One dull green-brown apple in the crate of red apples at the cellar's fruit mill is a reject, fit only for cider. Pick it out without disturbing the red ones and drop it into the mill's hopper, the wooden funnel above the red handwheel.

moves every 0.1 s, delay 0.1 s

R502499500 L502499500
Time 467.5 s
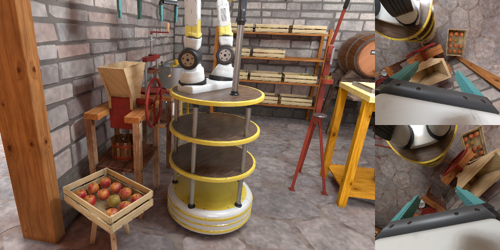C520 R470485726500600500424500435110e553438706 L420485643500600500424500435110e505437627

L501506496
L500516489
R501500499 L500526482
L500533477500501501500
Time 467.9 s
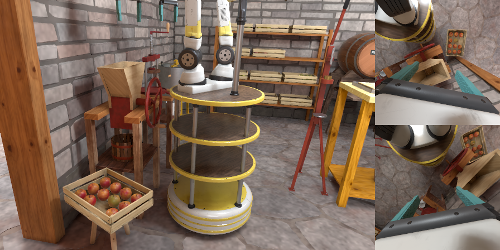C520 R470485726500600500424500435110e553438706 L420490640500600500424500435110e505437626

L499539473500502501500
L498543471500502500500
L498546470500503500500
L499546469499503501500
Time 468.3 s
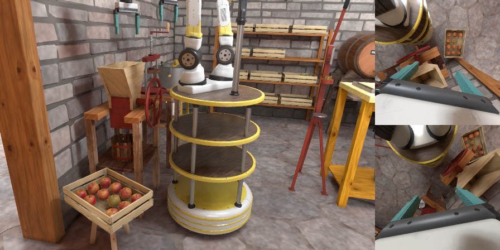C520 R470485726500600500424500435110e553438706 L418511626500600500422500437110e506438625

L499545469499504502500
L499545470499504501500
L498545470499505501500
L498545470499505501500
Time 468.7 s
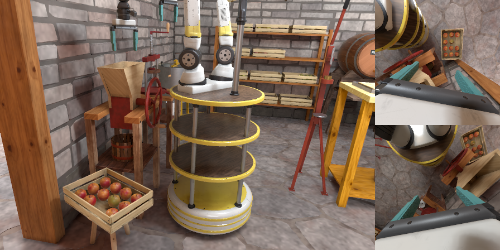C520 R470485726500600500424500435110e553438706 L416531613499600499418499443110e500438626

L499546470499505501500
L499546471499506502480
L498546472499506502500
L499546473499506501500
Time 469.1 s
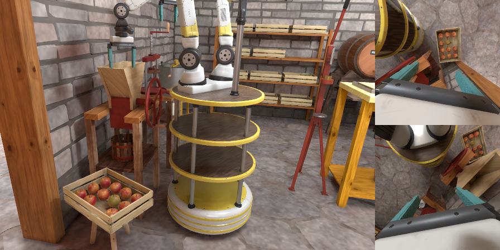C520 R470485726500600500424500435110e553438706 L414552601498600499414497450110e487439627

L499547473499507501500
L499548473499507502500
L499548474499506502500
L499548476499506502500
